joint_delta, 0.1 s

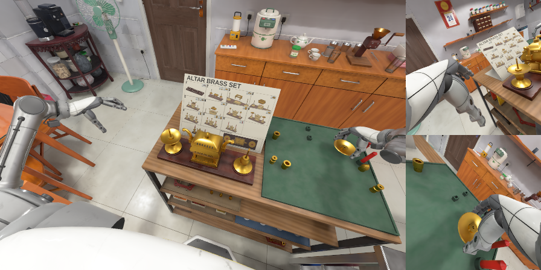R joints 75 72 -112 88 73 -10 30, 703 -453 69, 1 -1 -100, 94 34 1, 80, tips 11 3 134, 25 98 136, 6 100 135, -11 96 131. L joints -13 48 35 114 93 -69 -20, 467 523 177, 25 -38 -89, -88 30 -37, 104, tips 9 10 133, 25 -112 135, 6 -113 135, -11 -113 131. Torso joints 799. Base. Camera 128 23 652, 60 19 -78, 30 -95 0

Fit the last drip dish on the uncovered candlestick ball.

R434534607588316429638485t498516500i499493500m500493500r500497500 B500500500
